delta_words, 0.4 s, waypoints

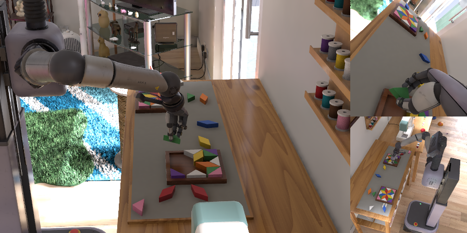R -10 759 1419, -9 98 -19, 41 21 89, 19, tips 12 23 105, 20 55 105, 5 55 106, -8 35 50. Base. Camera 839, 0 44 90, 100 1 0

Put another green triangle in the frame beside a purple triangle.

R right 23 down 8 near 100 tipnear 4 cw 16 tipleft 3 close 15t501507499i499496499m500497499r500500500 B500500500
